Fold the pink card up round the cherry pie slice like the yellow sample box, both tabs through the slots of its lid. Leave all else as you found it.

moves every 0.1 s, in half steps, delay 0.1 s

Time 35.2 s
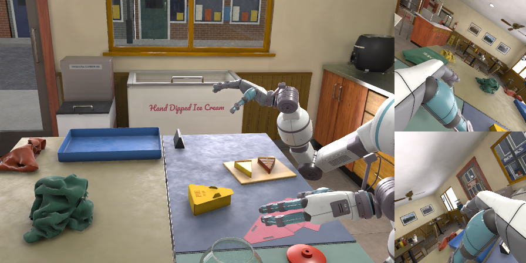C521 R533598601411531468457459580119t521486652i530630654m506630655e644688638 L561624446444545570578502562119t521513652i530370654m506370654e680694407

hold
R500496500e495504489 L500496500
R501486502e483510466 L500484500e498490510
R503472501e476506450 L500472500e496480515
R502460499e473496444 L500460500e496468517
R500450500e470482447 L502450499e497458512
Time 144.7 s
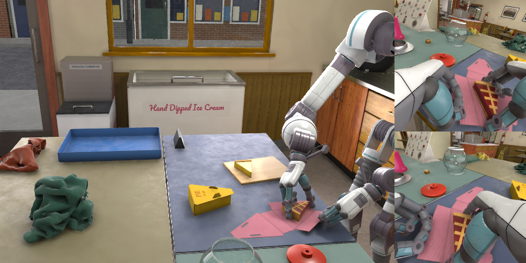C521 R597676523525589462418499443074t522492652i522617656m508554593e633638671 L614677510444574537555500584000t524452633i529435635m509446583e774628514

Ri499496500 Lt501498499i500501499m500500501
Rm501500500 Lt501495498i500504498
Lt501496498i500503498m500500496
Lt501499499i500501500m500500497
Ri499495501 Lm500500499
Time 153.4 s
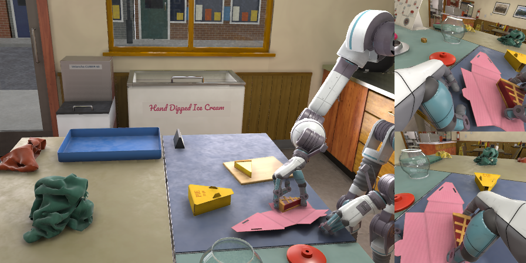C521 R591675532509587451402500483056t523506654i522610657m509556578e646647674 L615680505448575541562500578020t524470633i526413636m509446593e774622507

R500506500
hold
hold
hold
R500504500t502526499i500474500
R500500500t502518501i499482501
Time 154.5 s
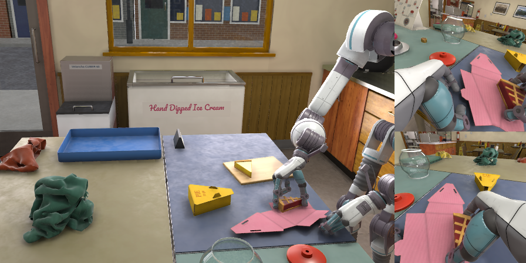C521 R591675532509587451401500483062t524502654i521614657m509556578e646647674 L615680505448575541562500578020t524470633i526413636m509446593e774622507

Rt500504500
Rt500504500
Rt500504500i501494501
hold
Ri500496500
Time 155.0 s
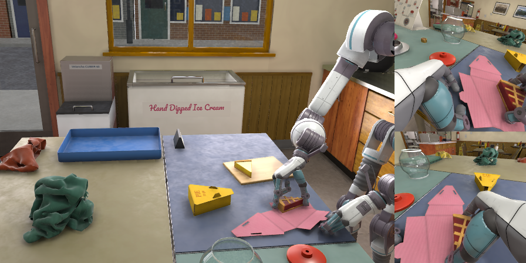C521 R591675532509587451401500483069t523496653i521615657m509556578e646647674 L615680505448575541562500578020t524470633i526413636m509446593e774622507

Rt500509501
hold
R500498500
R500492500e492496501
R499486498
R501484497
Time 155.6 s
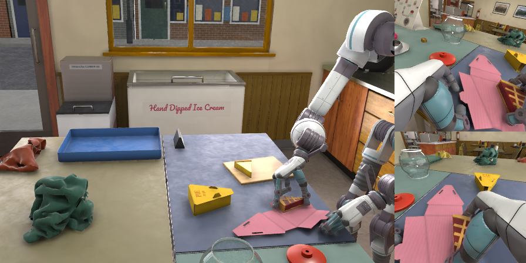C521 R591675532509587451401500483071t523494652i521615657m509556578e645647674 L615680505448575541562500578020t524470633i526413636m509446593e774622507

R503488492500496500500
R505494487501490502500
R506498480503486501500
R508500474504484500500
R509500470503482501500
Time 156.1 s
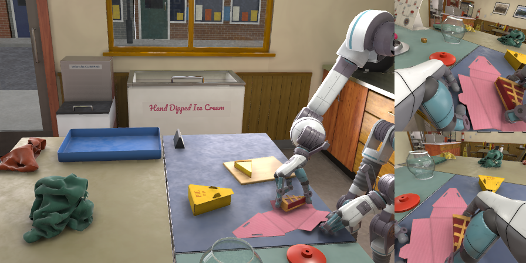C521 R592673530511587452403500477071t523494652i521615657m509556578e643645672 L615680505448575541562500578020t524470633i526413636m509446593e774622507

R510500469503480501500t499510502i501498500
R510498469503480501500
R509498472503482501500
R507502477502484499500e477482488
R506504484502488499500
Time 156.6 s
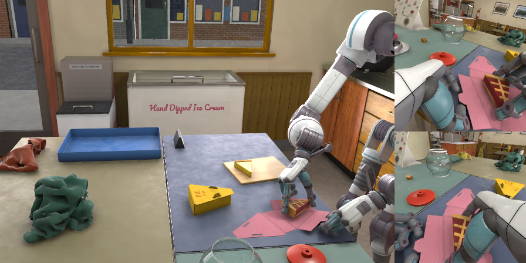C521 R596673521518589458409500459072t522493652i522615657m509556578e637640667 L615680505448575541562500578020t524470633i526413636m509446593e774622507

R502504490
R503510497500498500500
R502508499
hold
R500500500
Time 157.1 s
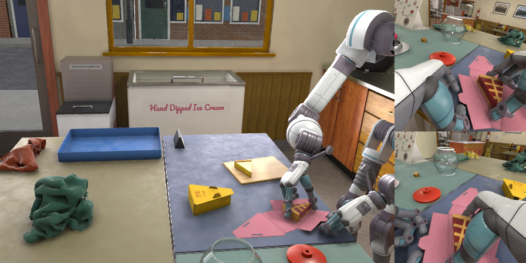C521 R596674520520589459410500455072t522493652i522615657m509556578e636640666 L615680505448575541562500578020t524470633i526413636m509446593e774622507

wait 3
R500502500
R500504500
R500504500
R500504500
hold
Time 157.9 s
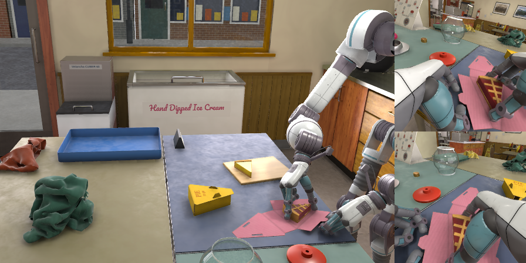C521 R596675519520589459410500456072t522493652i522615657m509556578e636640666 L615680505448575541562500578020t524470633i526413636m509446593e774622507

Rt501509501i499498500
Rt500503501i499500500
Rt500499500i500501500
hold
Rt500499500i501501500
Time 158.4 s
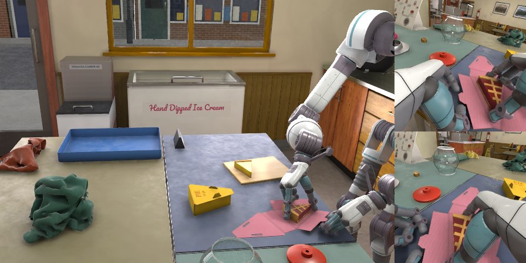C521 R596675519520589459410500456075t522491652i522617656m509556578e636640666 L615680505448575541562500578020t524470633i526413636m509446593e774622507

hold
Rt500498500i500502499
Rt500494499i500507498m500499504
Rt500494499i500511497m500499507
Rt499497499i499514496m500500507
Ri499508497m500500508
Rt499501500i500502499m500500507
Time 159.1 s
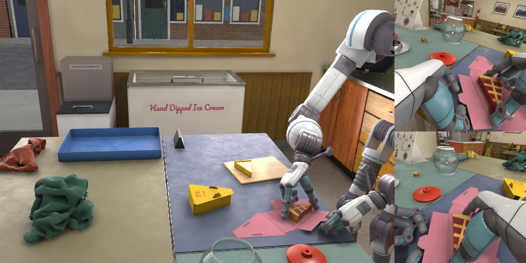C521 R596675520520589459410500456088t522483651i522628653m509555587e636640666 L615680505448575541562500578020t524470633i526413636m509446593e774622507

Rt499502501m500499506
hold
Rt500503501
Rt500503501
R500502500t500503501i500505498
Ri500506498
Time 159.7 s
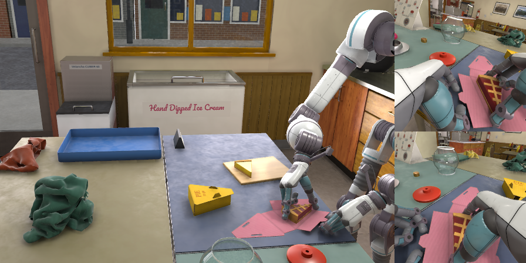C521 R596675520520589459410500456084t522485651i522625654m509554593e636640666 L615680505448575541562500578020t524470633i526413636m509446593e774622507

Ri499507498
Rt499503501i499507498
Ri499502499
Rt499502500i500499500
hold
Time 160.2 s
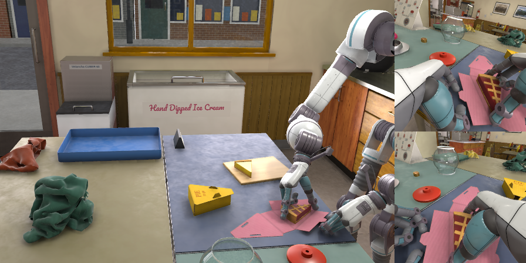C521 R596675520521589459410500456085t522487652i521630653m509554593e636640666 L615680505448575541562500578020t524470633i526413636m509446593e774622507

Rt499501500
hold
Rt500501500
Ri500504499
hold
Ri500505498
Rt500502500i500503499
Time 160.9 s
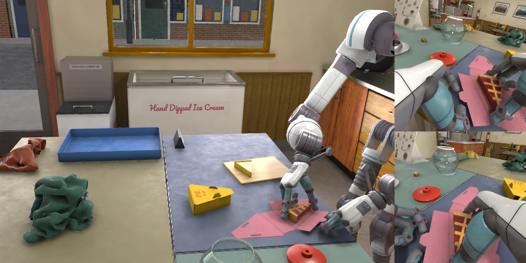C521 R596676520520589459410500456083t521488652i522629653m509554593e636640666 L615680505448575541562500578020t524470633i526413636m509446593e774622507

Rt501504501i500501500
hold
Rt500499500
hold
Rt500497499
Rt500497500
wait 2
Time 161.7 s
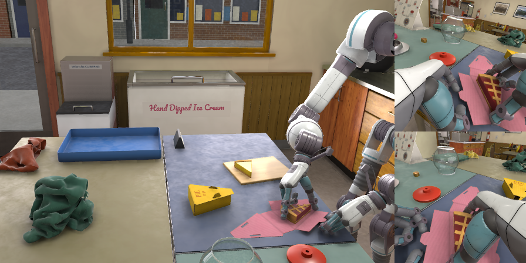C521 R596675520520589459410500456084t522487652i522630653m509554593e636640666 L615680505448575541562500578020t524470633i526413636m509446593e774622507

hold
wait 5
R503498501t499501500
R503496501
R504492500
R504486500t500499500
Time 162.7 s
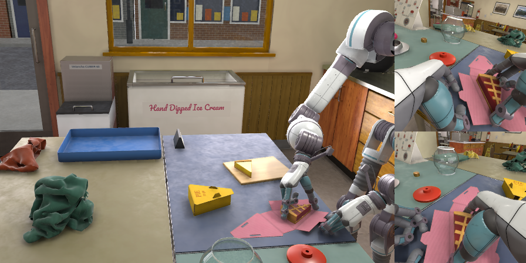C521 R597675520520589459410500456085t521487652i522630653m509554593e636640666 L615680505448575541562500578020t524470633i526413636m509446593e774622507

R503476501
R501468502
R501460502
R501460502
R500466500e484490498
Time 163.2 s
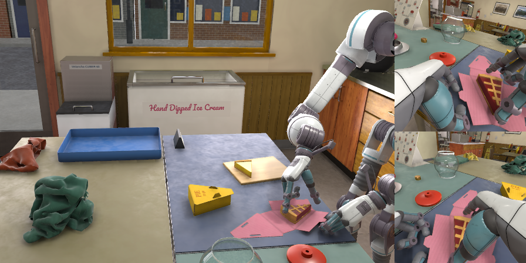C521 R597668520520589459410500456086t521486652i522630653m509554593e635639666 L615680505448575541562500578020t524470633i526413636m509446593e774622507

R500476500
R500486500
hold
hold
hold
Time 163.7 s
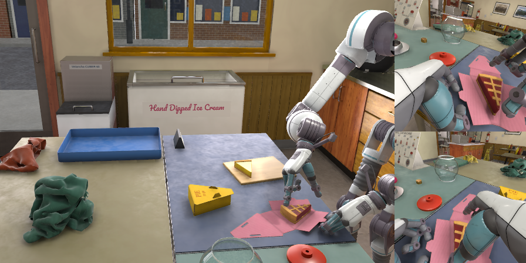C521 R597662520520589459410500456086t521486652i522630653m509554593e633638666 L615680505448575541562500578020t524470633i526413636m509446593e774622507

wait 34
R499500503t500503501i500491502
R499500507498502501500t500506502i500487502
R499502513497506499500t500509501i500486501
R500504520495508498500t500511501i500489500
R499504527493512499500t500511500i500490500
R499506533490514498500t500510500i500490498
